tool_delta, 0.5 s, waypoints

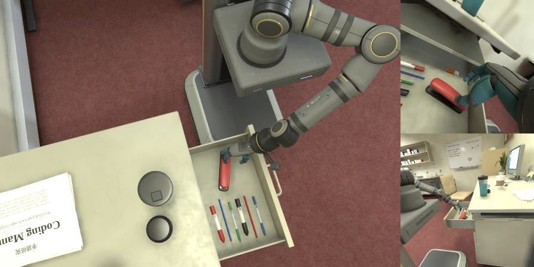R 109 991 192, -10 97 -22, -99 -8 9, 37, tips 13 14 104, 18 64 105, 3 65 105. Camera 1125, 0 96 28, 100 0 0

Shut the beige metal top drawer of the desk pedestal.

R471406472462494471486t500506500i500492500m500490500
